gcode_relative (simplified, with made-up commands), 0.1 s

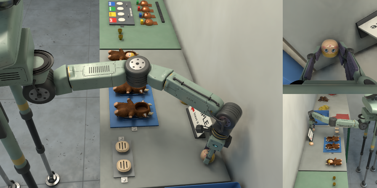R 836 -291 27, 0 0 -100, 63 78 0, 50. Base. Camera 368 -728 899, 23 66 -71, 97 -24 8

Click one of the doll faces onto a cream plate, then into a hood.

G91 G1 X-13.6 Y1.2 Z17.1 A0.0 B0.1 C1.5 S41.2
